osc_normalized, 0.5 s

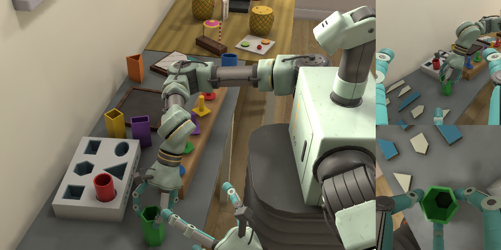R 462 98 94, 25 45 -86, 32 -88 -36, 54, tips 0 -34 147, 31 18 147, -30 18 147. L 343 262 301, 63 -77 -14, -69 -63 35, 142, tips 0 82 147, 71 -41 147, -71 -41 147. Base. Camera 332 760 943, 4 -77 -64, -100 -4 -2

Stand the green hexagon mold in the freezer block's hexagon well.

[0.004, -0.003, 0.194, -0.003, 0.003, -0.070, 0.52, 0.000, 0.073, -0.032, -0.098, -0.057, -0.043, 0.100, -0.056, -0.043, 0.000, 0.000, 0.000, 0.000, 0.000, 0.000, -1.00, 0.000, 0.000, 0.000, 0.000, 0.000, 0.000, 0.000, 0.000, 0.000, 0.000, 0.000, 0.000]
